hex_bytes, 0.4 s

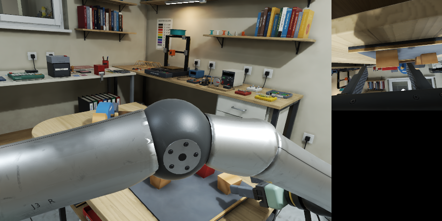R 233 353 484, -50 45 74, -83 0 -56, 75. Base. Camera 406, 2 32 95, 100 -6 0

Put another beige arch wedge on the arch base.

80E818A0C7E77FE7F565A800800800
